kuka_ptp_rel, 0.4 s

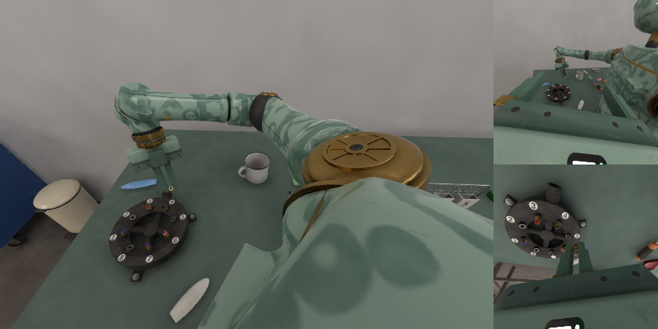R joints 74 51 -65 98 142 -130 -55, 441 -257 138, -26 17 -95, -52 -86 -1, 11. L joints 21 48 30 129 -72 94 -63, 314 241 408, 10 -99 -7, -99 -10 -12, 110. Torso joints 338. Base. Head -61 44. Camera 106 -72 528, 35 -63 -69, -87 -48 0

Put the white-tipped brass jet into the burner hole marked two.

R: PTP_REL {A1 -1.92, A2 -15.84, A3 3.34, A4 -19.96, A5 -3.16, A6 1.43, A7 -12.67}
R: GRIP(0.1)
